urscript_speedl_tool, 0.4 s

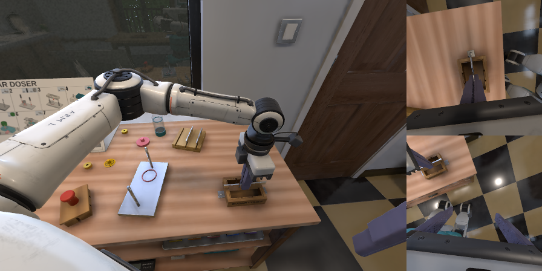R 292 266 41, 0 100 0, 91 0 -41, 128. L 132 446 278, 0 100 0, 9 0 -100, 3. Base. Head 24 41. Camera 498, 0 66 76, 100 0 0

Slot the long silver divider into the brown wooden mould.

speedl(in_tool([0.000, 0.000, 0.000, 0.00, 0.00, 0.00]), a=5) # right
rq_move(0) # right
speedl(in_tool([0.000, 0.000, 0.023, 0.00, 0.00, 0.00]), a=5) # left
rq_move(255) # left
set_base([0.000, 0.000, 0.000])
set_head([0.00, 0.00])
